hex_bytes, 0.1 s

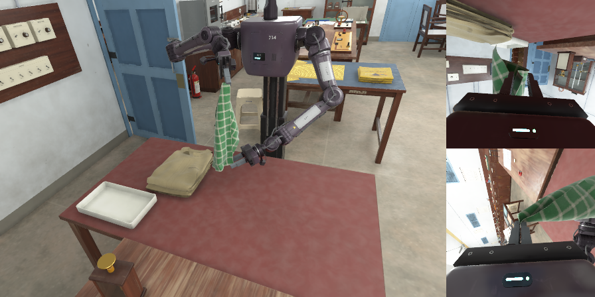R -5 365 1033, 11 46 -88, -6 89 46, 2. L -12 746 1000, -92 26 -29, 30 0 -95, 28. Base. Camera 932, -4 55 83, 100 7 0

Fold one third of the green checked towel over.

800800800800800800FFA800800800800800800BE1800800800
